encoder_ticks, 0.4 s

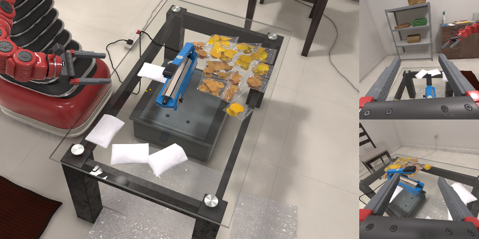R joints 108 13 -28 6 32 -33 99, 576 -409 325, 71 64 -29, 57 -77 -30, 80. L joints 35 32 -10 -8 85 -32 60, 708 76 501, 15 -99 -7, -99 -15 -4, 80. Torso joints 608. Camera 1060 -1171 1159, -18 61 -77, 93 36 7
3274,2200,1730,2120,2416,1675,3170,80,2450,2410,1937,1957,3012,1686,2730,80,608

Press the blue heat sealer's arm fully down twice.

3276,2198,1727,2124,2409,1672,3179,80,2453,2415,1934,1953,3017,1686,2726,80,596
